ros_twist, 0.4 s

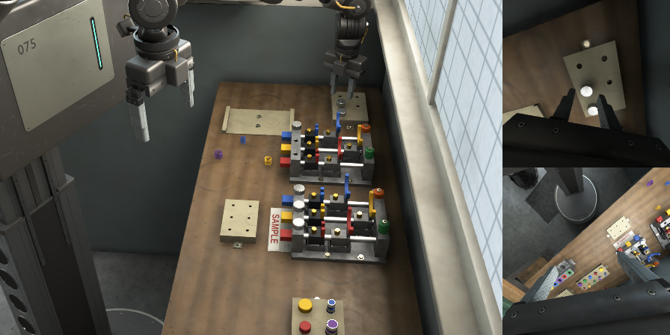R 311 42 406, 0 0 -100, 0 100 0, 110. L 320 783 66, 0 0 -100, 100 -3 0, 41. Base. Camera 875 -576 964, -42 65 -63, 84 54 0

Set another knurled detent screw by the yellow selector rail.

right_twist: {linear: {x: 0.000, y: 0.000, z: 0.000}, angular: {x: 0.00, y: 0.00, z: 0.00}}
right_gripper: {position: 0.110}
left_twist: {linear: {x: -0.001, y: 0.000, z: -0.068}, angular: {x: 0.00, y: 0.00, z: 0.00}}
left_gripper: {position: 0.037}
cmd_vel: {linear: {x: 0.000, y: 0.000}, angular: {z: 0.000}}
